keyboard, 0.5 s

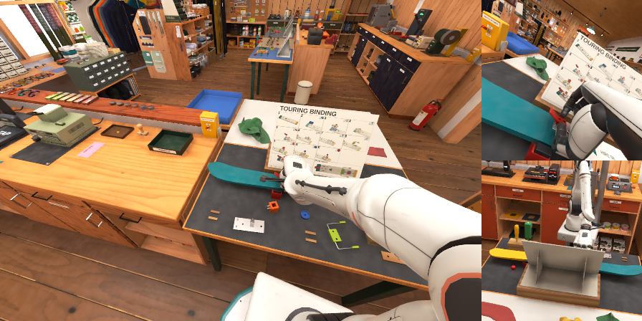R 193 612 506, -1 96 29, 29 -27 92, 6, tips 24 48 152, 25 86 158, 9 64 89, -14 61 80, -31 60 72. Base. Camera 700, 0 70 71, 100 0 0

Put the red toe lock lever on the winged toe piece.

> r6 x6
